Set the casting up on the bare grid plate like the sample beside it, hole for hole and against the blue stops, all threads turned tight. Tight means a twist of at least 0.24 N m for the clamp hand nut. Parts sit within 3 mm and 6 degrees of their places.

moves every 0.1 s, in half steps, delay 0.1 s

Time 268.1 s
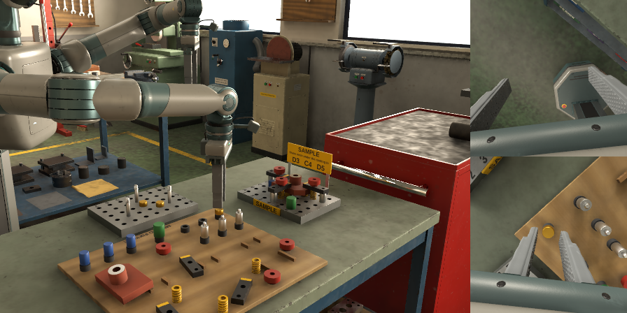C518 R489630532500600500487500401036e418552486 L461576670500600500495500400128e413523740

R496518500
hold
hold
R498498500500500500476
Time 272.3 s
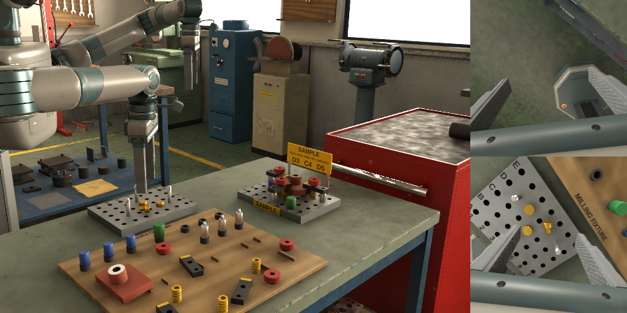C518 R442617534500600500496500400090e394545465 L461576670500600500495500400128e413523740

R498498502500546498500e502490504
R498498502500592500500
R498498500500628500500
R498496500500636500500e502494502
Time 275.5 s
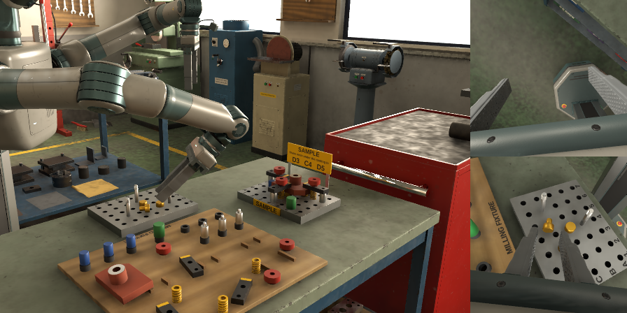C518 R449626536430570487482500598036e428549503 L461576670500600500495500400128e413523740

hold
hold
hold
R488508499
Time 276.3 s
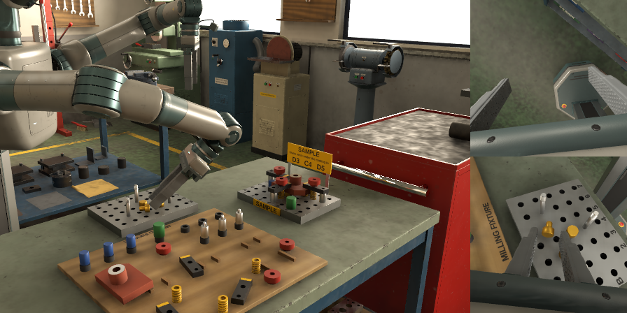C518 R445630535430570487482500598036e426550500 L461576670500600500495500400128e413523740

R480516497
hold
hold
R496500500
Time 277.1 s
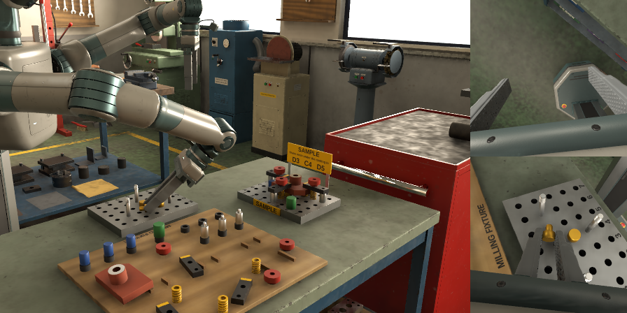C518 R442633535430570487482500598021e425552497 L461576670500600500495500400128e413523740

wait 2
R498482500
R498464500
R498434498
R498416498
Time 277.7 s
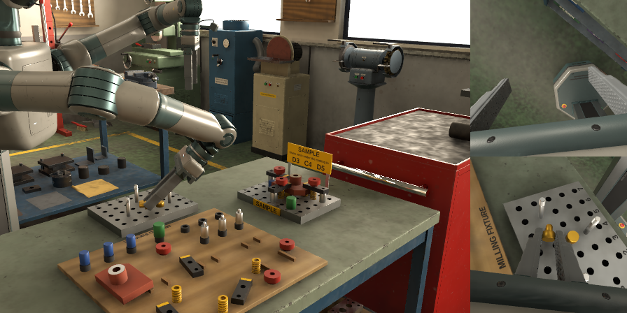C518 R442630535430570487482500598021e425550497 L461576670500600500495500400128e413523740

R498416498
R498430500502500498500
R500452502509498488500
R502468502517494475500e468466463
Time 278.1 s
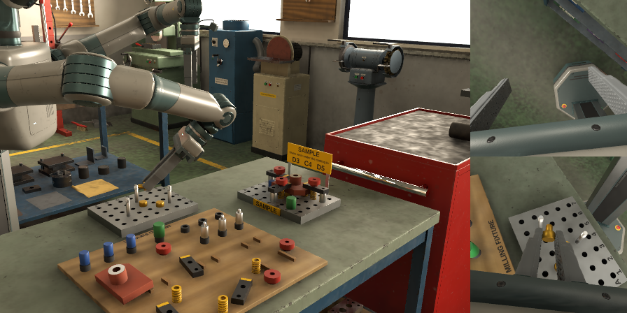C518 R442617535431571487482499598021e423543495 L461576670500600500495500400128e413523740

R500480502523492467500
R498482502527492465500
R496484502526492463500
R496486500526492463500
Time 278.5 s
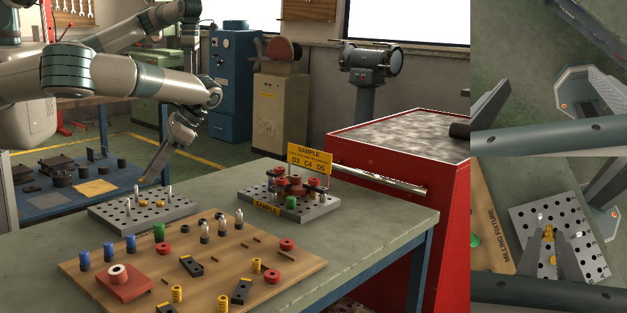C518 R442613535446584495476490597021e415538487 L461576670500600500495500400128e413523740

R494488500524492461500
R492492498524492461500
R490492498524492461500
R488494499524490461500
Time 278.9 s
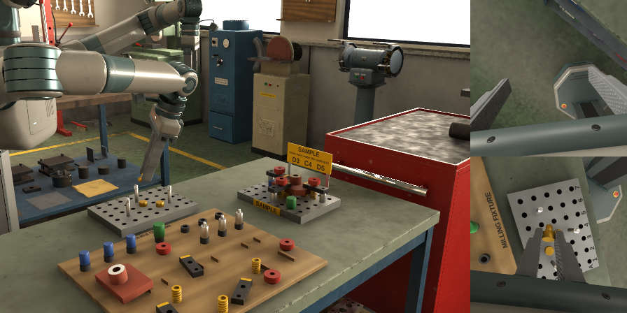C518 R442611535468594506468483593021e403537474 L461576670500600500495500400128e413523740

R488496499522490461500
R488496499520490461500
R488498499520490459500e416524444
R488496499520490459500e414528448
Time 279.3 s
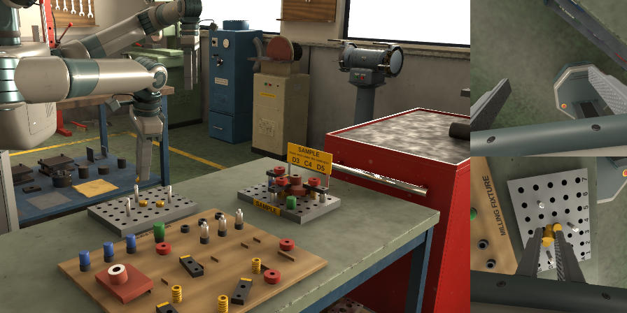C518 R440611535490598518458480588021e389540463 L461576670500600500495500400128e413523740

R488498499518490459500e412532450
R488498499518490459500e410538454
R488500499516490457500e406538458
R490502498516492457500
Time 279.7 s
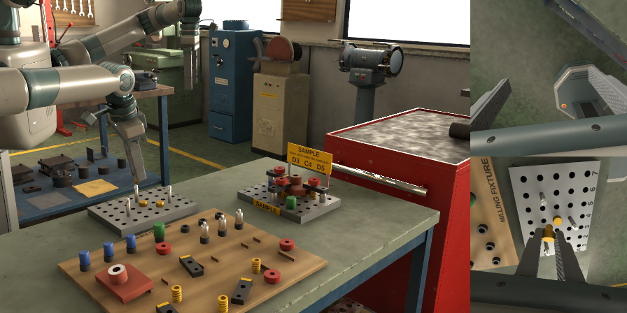C518 R438611534513595528448482583021e373545454 L461576670500600500495500400128e413523740

R490502500516492457500
R492504500516492457500
R494508500514492457500
R496510500514492457500
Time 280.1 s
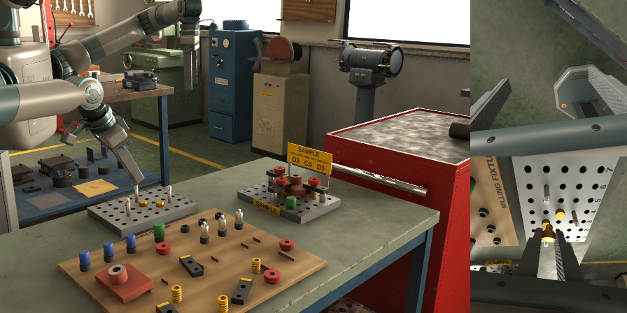C518 R437612534535585538440489579021e356553447 L461576670500600500495500400128e413523740

R498512502512492459500
R500518504511494466500
R500536504505496478500
R500556502
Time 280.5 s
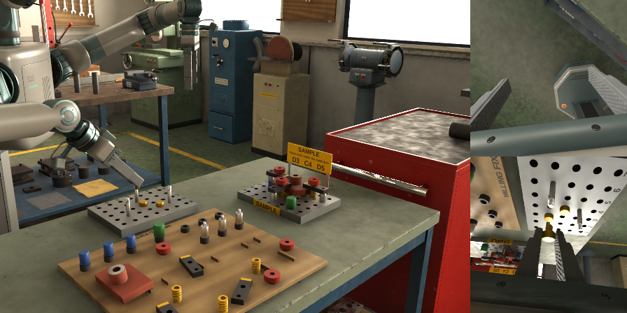C518 R437615534552572546435498576021e342559445 L461576670500600500495500400128e413523740

R498564502
R498560500
R498546502
R498530500
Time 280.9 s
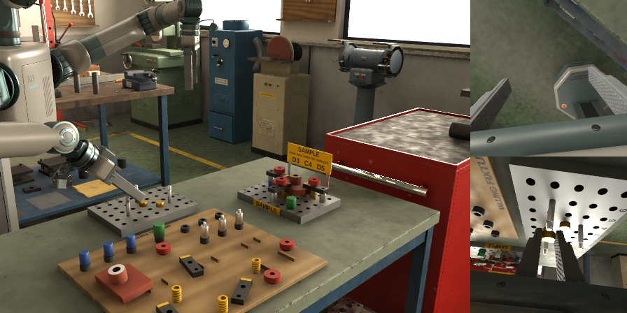C518 R437626534553571546434500576021e341562445 L461576670500600500495500400128e413523740

R498516502
hold
R498500502
hold
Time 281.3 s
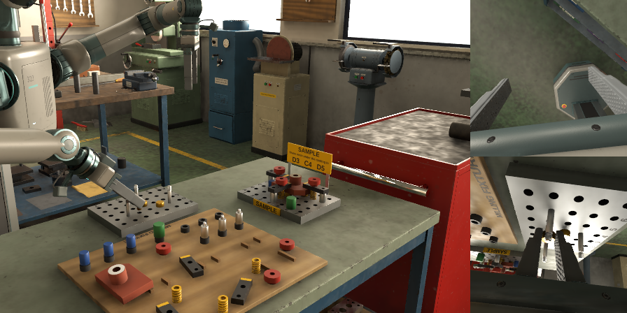C518 R437629534553571546435500576021e342562445 L461576670500600500495500400128e413523740

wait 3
R498496502
hold
hold
R500500502
R500504500
R500512500
R498516500
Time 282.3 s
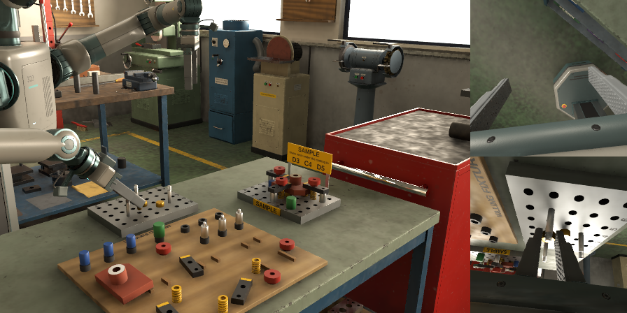C518 R438629534553571546435500576021e342562445 L461576670500600500495500400128e413523740

R498514502
hold
hold
hold
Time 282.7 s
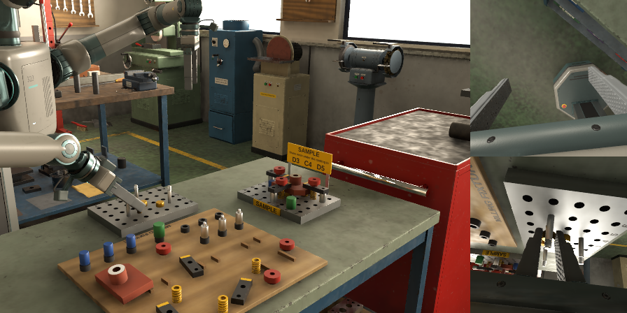C518 R438632534553571546435500576021e343563445 L461576670500600500495500400128e413523740

hold
R498502502
R498508502500500498510
R498508502500500498506
hold
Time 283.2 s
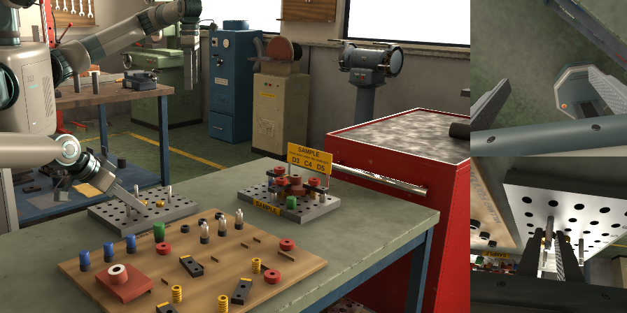C518 R438633534553571546435500576025e343563445 L461576670500600500495500400128e413523740

hold
R496496498
R488486493
R477470481
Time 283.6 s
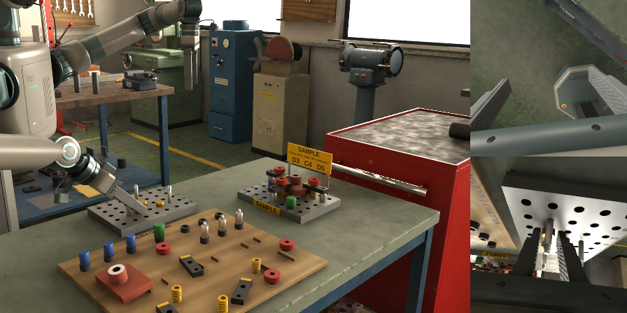C518 R438633534554571546435500576027e343563445 L461576670500600500495500400128e413523740

R461446468
R446428454500500502500
R440418442496500506500
R445420430490500510500e412512508
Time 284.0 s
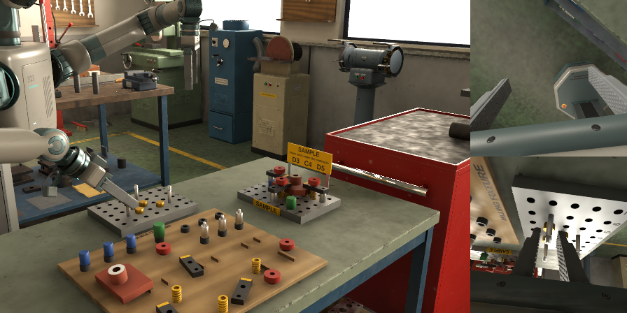C518 R432626529554571546435500576027e331563445 L461576670500600500495500400128e413523740

R476436413487500517500
R510456399483498521503
R541476388483498523500
R557488387481500523500
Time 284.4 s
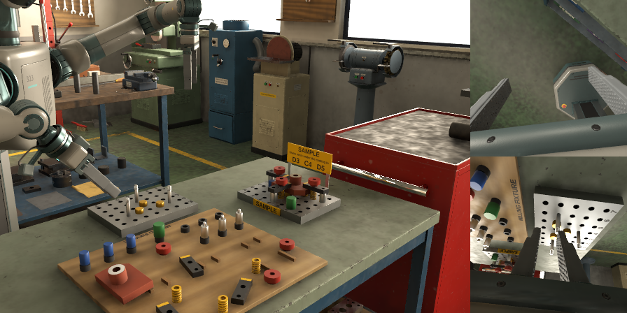C518 R427614515548578541435500576029e320564445 L460576670500600500495500400128e413523740

R565494387481500523500
R569498391479500521500
R571500391479500521500
R571502391479502521500
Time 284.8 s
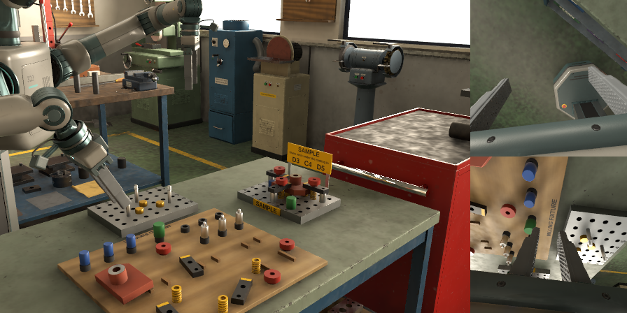C518 R437613495536587533434499575030e333560445 L461576670500600500495500400128e413523739

R573502391479502523500e605472512
R573502391477502523500e613464517
R573502391477502521500
R571502391477502521500
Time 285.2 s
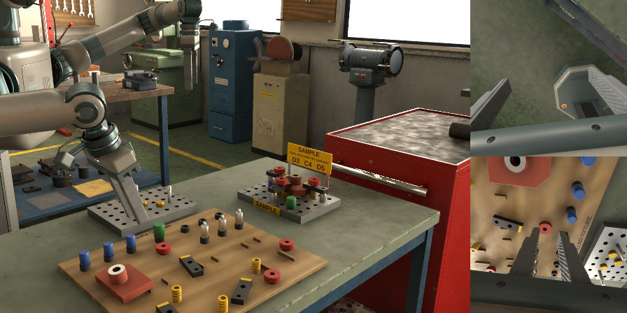C518 R450613476524594523434498575030e350556446 L461576670500600500495500400128e413523740

R571506391477500521500
R571510391477500521500
R570520395477500521500
R562532403479502521500
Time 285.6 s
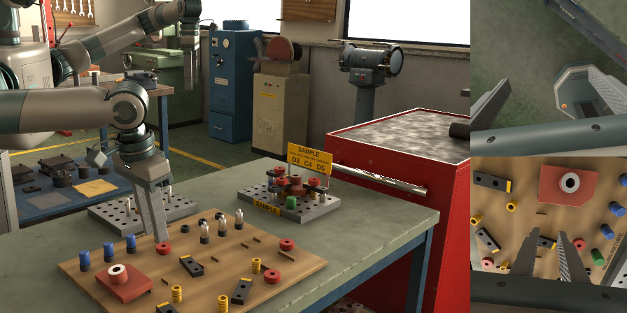C518 R462614457511599512434499575030e369551451 L461576670500600500495500400128e413523740

R545540430481502517500
R526544457486500511500
R509530482490500504500
hold
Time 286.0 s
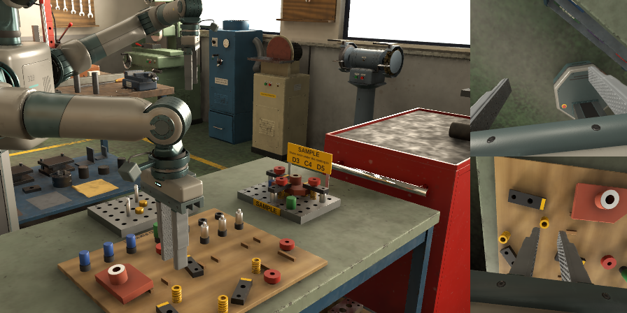C518 R471621444500600503435498576030e387551459 L461576670500600500495500400128e413523740

hold
hold
R500498502
R500502502
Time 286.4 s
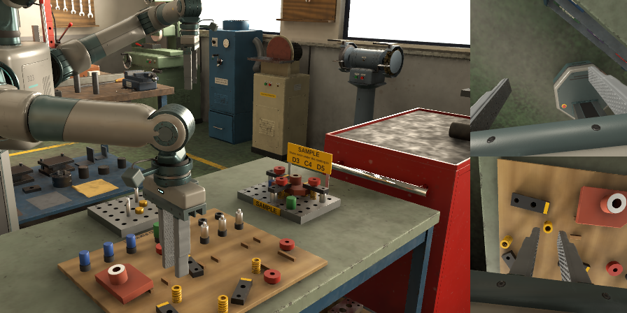C518 R471623443500600500435500576030e388552460 L460576670500600500495500400128e413523740

R498516502
R498532500
R498548500
R498554500
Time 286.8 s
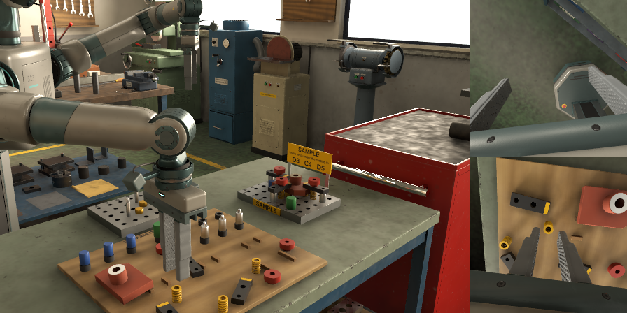C518 R472625443500600500435500576030e388553460 L461576670500600500495500400128e413523740

R498548502
R498534502
R498518502
hold
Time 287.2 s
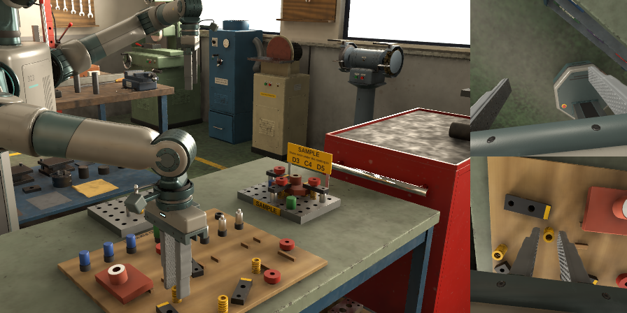C518 R472634442499600500435500576030e388557460 L461576670500600500495500400128e413523740

hold
R498496502500500500479
hold
hold
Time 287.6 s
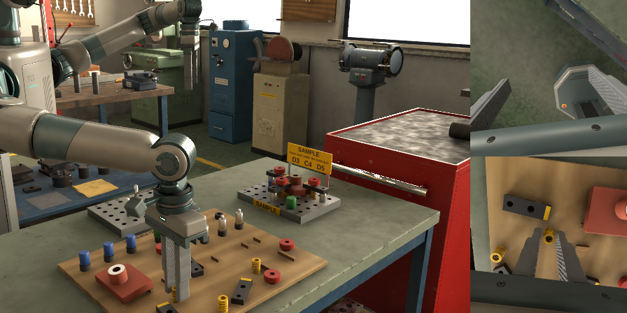C518 R472636442500600500435500576017e389557460 L461576670500600500495500400128e413523740

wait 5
R496496502
hold
hold
hold
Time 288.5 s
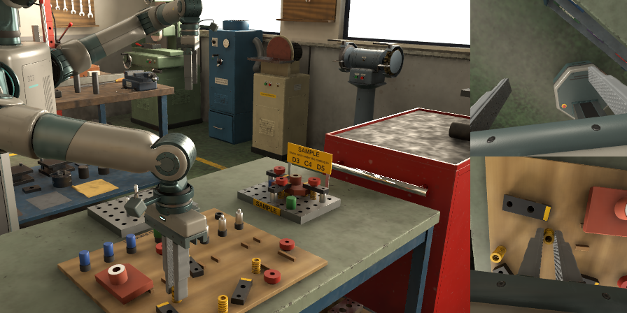C518 R472635442500600500435500576017e388557460 L461576670500600500495500400128e413523740

R498480504
R498462504
R498432504e502470504
R496410508e498460504
R487398533e490454498
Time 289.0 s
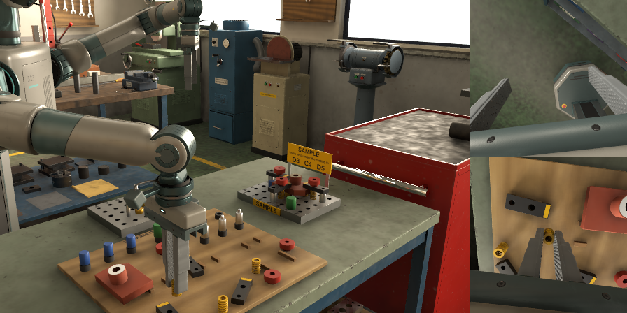C518 R472630443500600500435500576017e388555460 L461576670500600500495500400128e413523740

R475404563
R464424594
R457448614
R453470624502498502500
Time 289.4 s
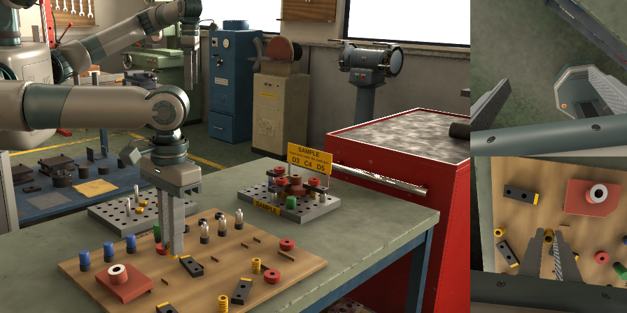C518 R469614451500600499435501576017e383548458 L461576670500600500495500400128e413523740

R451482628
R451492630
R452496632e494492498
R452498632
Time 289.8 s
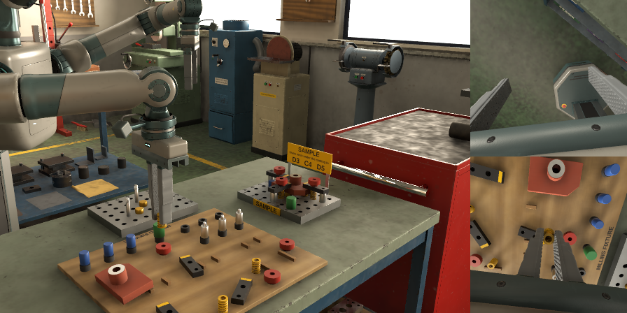C518 R461610472500600499434500575017e377547455 L461576670500600500495500400128e413523740

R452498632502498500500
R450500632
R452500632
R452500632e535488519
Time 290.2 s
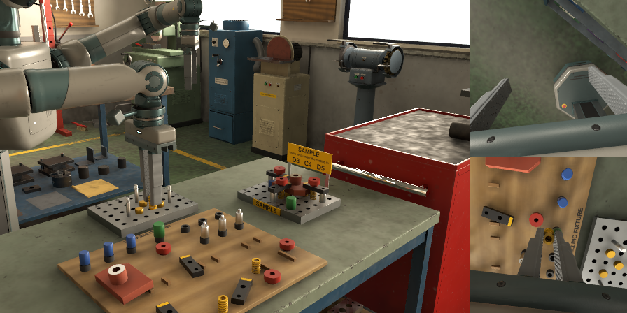C518 R453610495500600499433501575017e377546455 L461576670500600500495500400128e413523740

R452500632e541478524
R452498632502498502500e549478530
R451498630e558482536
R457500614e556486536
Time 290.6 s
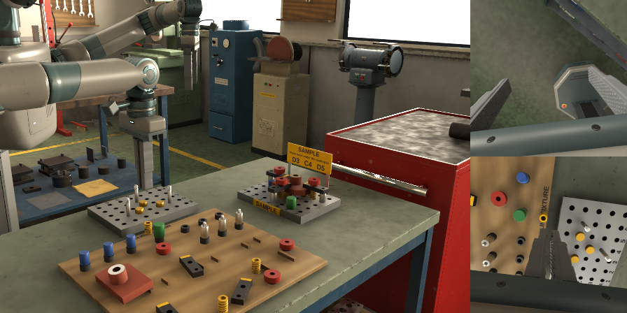C518 R445610517500600499433501574007e383542458 L461576670500600500495500400128e413523740

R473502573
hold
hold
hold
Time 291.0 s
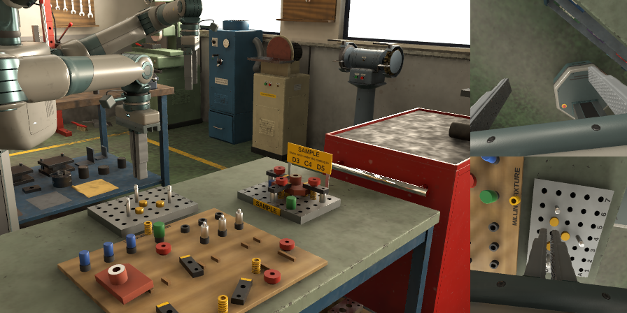C518 R440611532500600500433500574007e390540463 L461576671500600500495500400128e413523740

R503498480500500500507
R512496459500500500519
R523498427
R530506407500500500524
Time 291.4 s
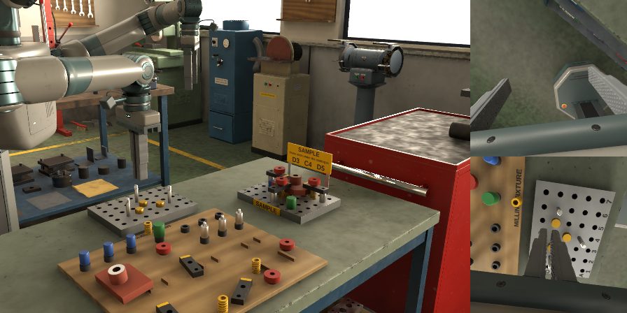C518 R441611529500600500433500574007e388541462 L461576670500600500495500400128e413523740

R530532405
R525556421
R514566449e486524489
R507558476e498520496
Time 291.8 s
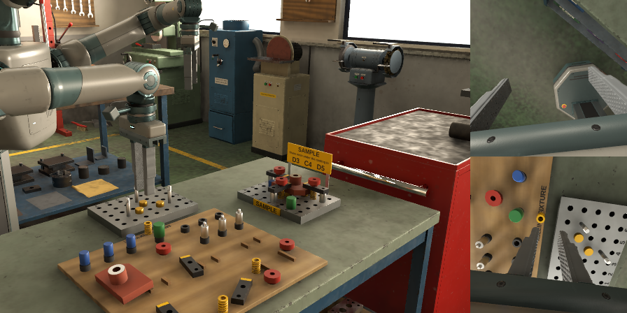C518 R446615514499600501433499574031e382546457 L461576670500600500495500400128e413523740

R502534494e500510498
hold
R498502502500500498500
hold
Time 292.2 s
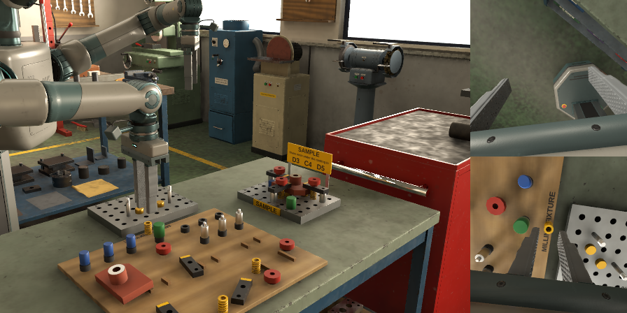C518 R447623510499600500433499574031e381548457 L461576670500600500495500400128e413523740

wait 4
R498498500
hold
hold
R498516502
R498534502
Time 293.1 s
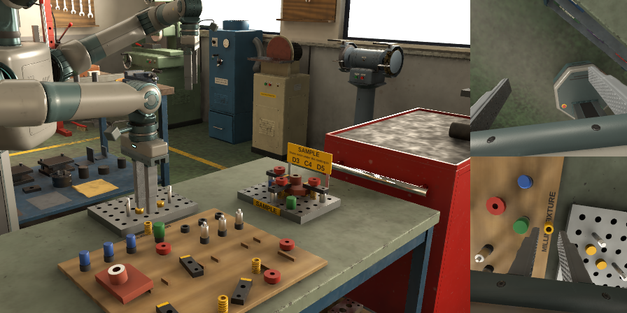C518 R447623510500600500433500574031e381549456 L461576670500600500495500400128e413523740

R498550502
R498556500
R498548500
R498536500
